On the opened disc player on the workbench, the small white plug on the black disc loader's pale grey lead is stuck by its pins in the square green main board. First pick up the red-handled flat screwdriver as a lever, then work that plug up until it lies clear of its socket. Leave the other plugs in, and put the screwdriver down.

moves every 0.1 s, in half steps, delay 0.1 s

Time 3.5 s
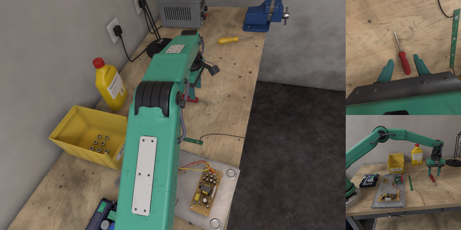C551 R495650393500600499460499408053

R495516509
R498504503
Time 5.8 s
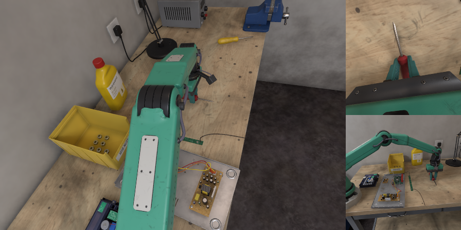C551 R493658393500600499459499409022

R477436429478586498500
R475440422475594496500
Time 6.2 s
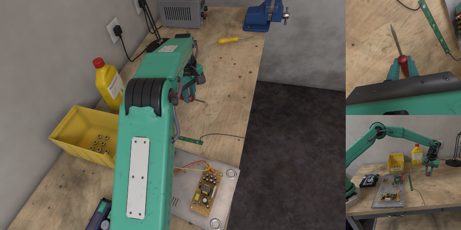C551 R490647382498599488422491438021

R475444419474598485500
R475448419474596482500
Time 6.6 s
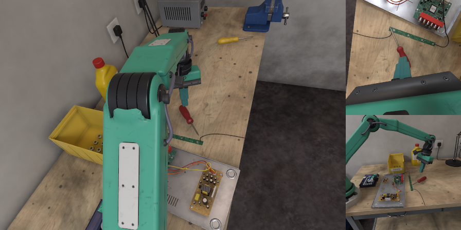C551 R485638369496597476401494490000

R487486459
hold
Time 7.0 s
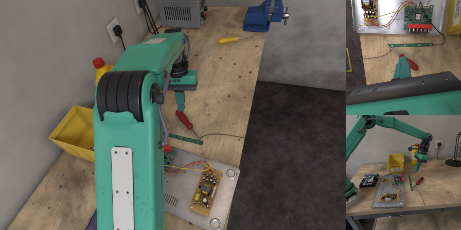C551 R483635362496595470402501518000

hold
R502508501508486503514
R506516502515470507533
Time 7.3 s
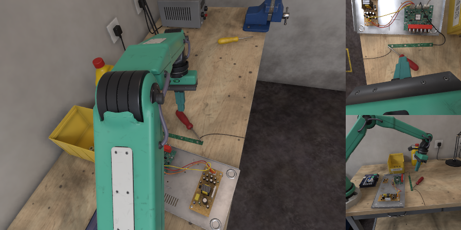C551 R483635362496595470402501518000

R509530505525450510500
R512542507533434510537
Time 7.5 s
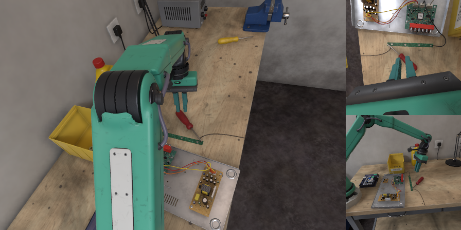C551 R484636362496596474400498508023

R514554508535426507500
R515564507535424504503
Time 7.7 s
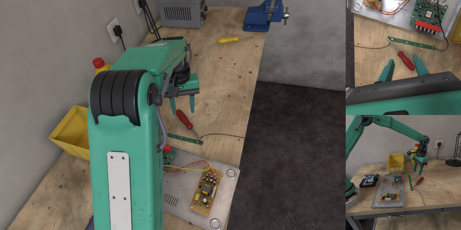C551 R485640363497598483401495489049

R512568504530434501500
R509566505523450500500
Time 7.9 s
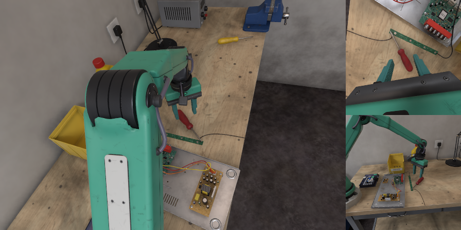C551 R486646363499600492406496467053

R506546502514470498500
hold
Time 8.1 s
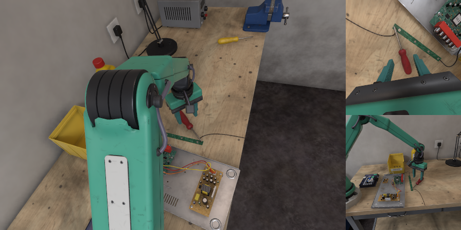C551 R487651364500600498411499454053

hold
R500502500500498500500
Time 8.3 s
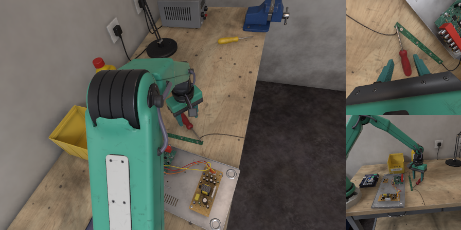C551 R487653364500600500413500451053

hold
hold
hold
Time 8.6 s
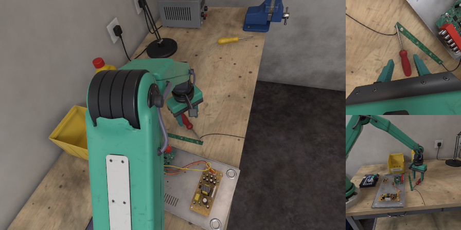C551 R487653364500600500413500450053

R500522500
R499542502
R497558500
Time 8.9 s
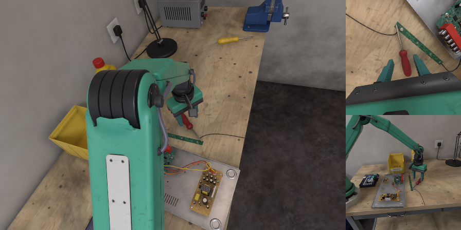C551 R487654364500600500413500450053

R497558500500502500500
R498542499
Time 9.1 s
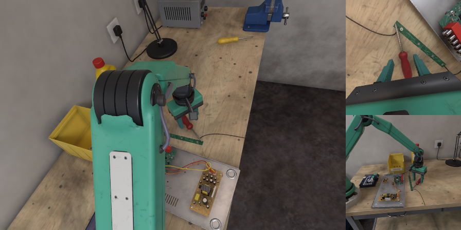C551 R487658364500600500413500450053

hold
hold
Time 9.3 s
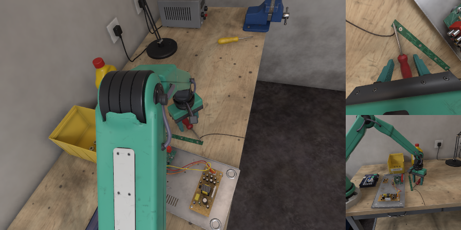C551 R487663364500600500413500451053

R500500500500500500460
R500500500500500500460
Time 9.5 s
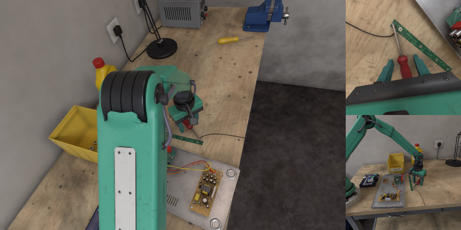C551 R487664364500600500413500451053

R500500500500500500460
R500500500500500500460
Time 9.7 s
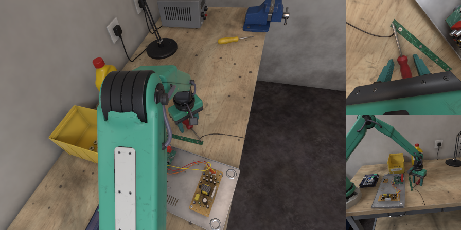C551 R487664364500600500413500451044

R500500500500500500477
hold
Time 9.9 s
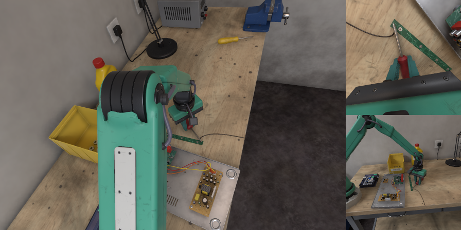C551 R487664364500600500413500451022

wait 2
R498466496497508500500
R496434489494518501500
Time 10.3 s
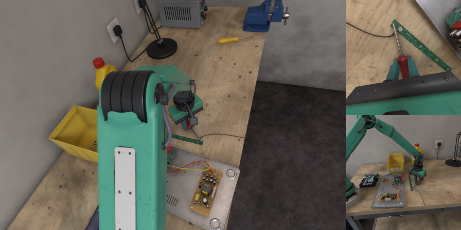C551 R487664364500600500413500451022

R489412471489546501500
R483414454480572500500
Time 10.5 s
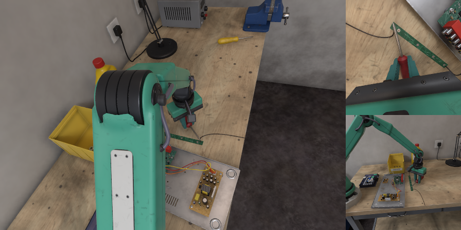C551 R486657363500600498410499456022

R479420440474592497500
R475424435471598492500
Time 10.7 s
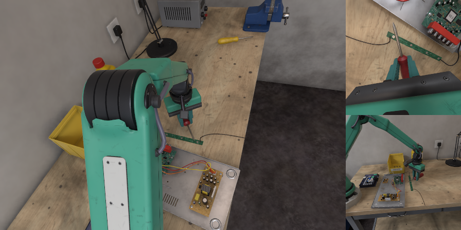C551 R485650358499600493403497477022

R475428435469600488500
R475434435470600484500
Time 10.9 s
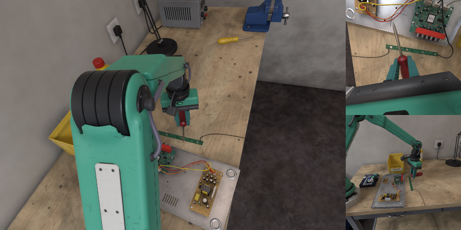C551 R483644353498599485400499506022

R475446435468598480500
R476458433467598474500
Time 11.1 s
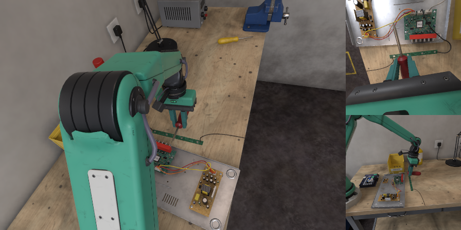C551 R480639348497597477406505534022

R478476434467596471500
R478488434468594467500
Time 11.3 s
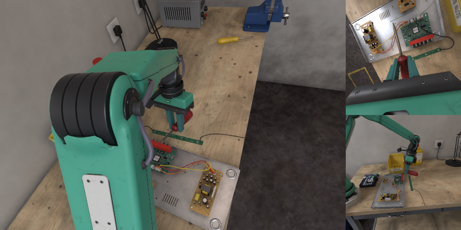C551 R478635342496595469420516558022

R477498436467592461500
R477502436467590458500
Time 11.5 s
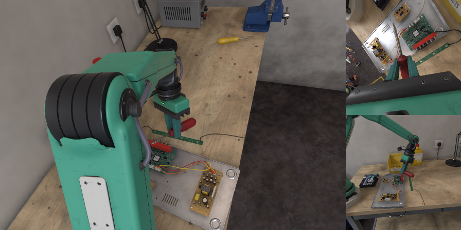C551 R477634337495592461440529575022

R477504436467588454500
R478504434468586450500
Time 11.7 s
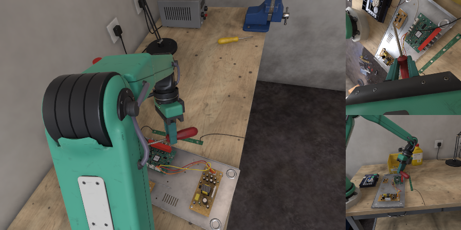C551 R474635331495588453465542584022

R477502436468584444500
R477502436467582441500
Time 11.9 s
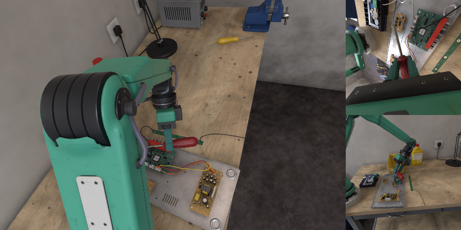C551 R473635326495584446493553584022

R477502436467578438500
R478504437468574434500
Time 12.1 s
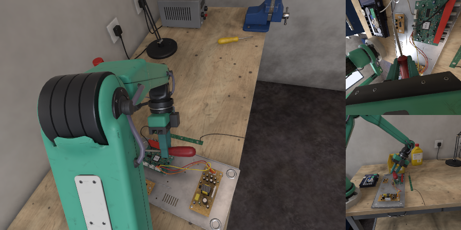C551 R471635320496580440522560577022

R476510443468568434500
R476520453469558435500
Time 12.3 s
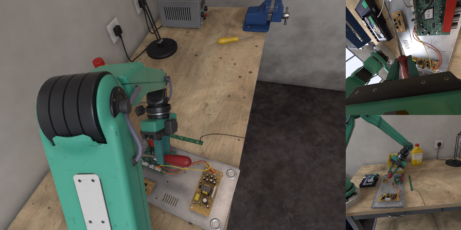C551 R469636315497574433548560564022

R477538474472540448500
R478548496477524464500
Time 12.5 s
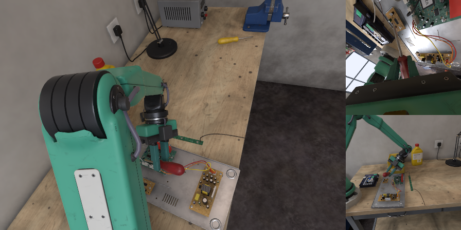C551 R467637311499568427568554549022

R485540506485512480500
R493524505
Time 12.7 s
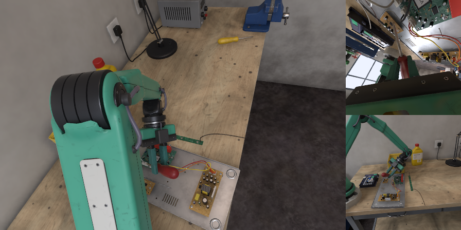C551 R465642311500563423576550541022

hold
hold
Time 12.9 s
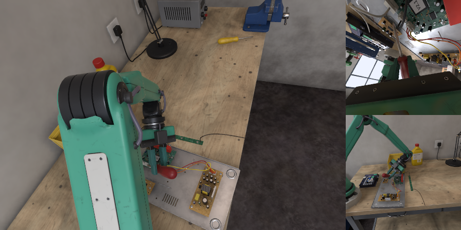C551 R464643312501562421578549540022

hold
R497504508497500498500
R494510513494502495500
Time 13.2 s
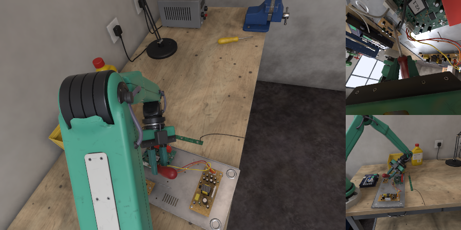C551 R464644312501562421578549540022

R493512515494502495500
R494510511494502495500
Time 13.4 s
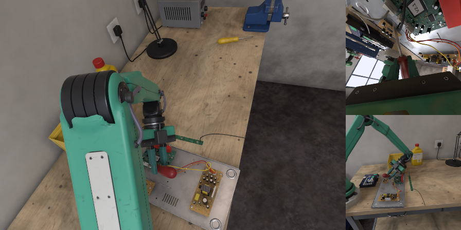C551 R464644313501561421578549539022

R495506506
R495504503500500497500
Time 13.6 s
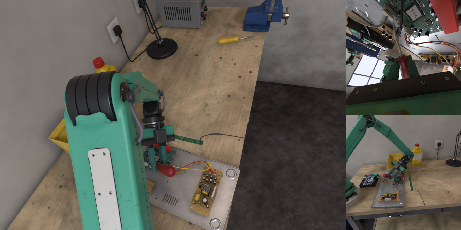C551 R464645314502559420579548537022

R496506502503498500500
R499510502508498503500
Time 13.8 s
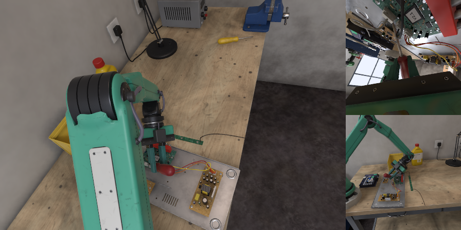C551 R463645314502559419580548537022

R503512500512496507500
R504514498517494511500
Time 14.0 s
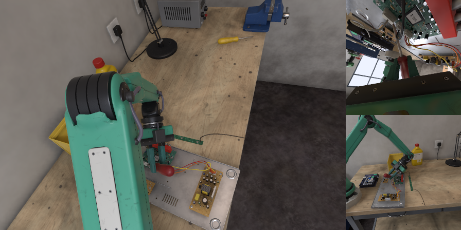C551 R463646314503560420580547538022

R506514499519492512500
R506514499520492510500
